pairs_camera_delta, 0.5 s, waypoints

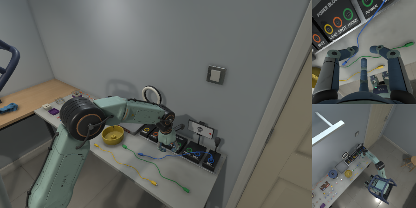R 68 230 915, 14 72 68, -7 69 -72, 33, tips 0 -24 147, 21 12 146, -21 12 147. Base. Camera 818, -1 -84 -54

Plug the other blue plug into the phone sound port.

position x=-45 y=+2 z=+22 rotation rx=+3.0 ry=-34.3 rz=-4.1 grip=-3 thumb thumb_x=+0 thumb_y=+1 thumb_z=+0 index index_x=-1 index_y=-1 index_z=+0 middle middle_x=+1 middle_y=-1 middle_z=+0 | base forward=+0 left=+0 turn_left=+0.0
